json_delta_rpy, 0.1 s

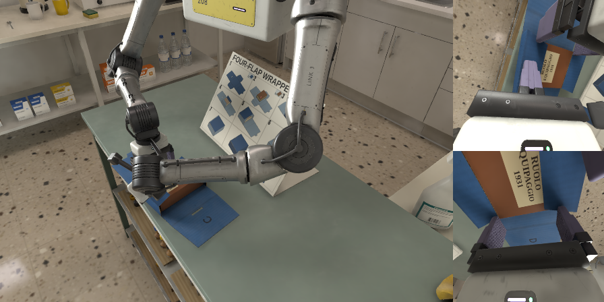R 345 -57 55, 2 10 -99, 99 -16 1, 94. L 425 8 74, -27 -51 -82, -96 8 27, 0. Base. Camera 774 564 719, -60 -48 -64, -62 78 -1

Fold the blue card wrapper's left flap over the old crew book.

{"left": {"position": {"x": -2.3, "y": 12.4, "z": 0.3}, "rotation": {"roll": 2.5, "pitch": 1.0, "yaw": 3.2}}}
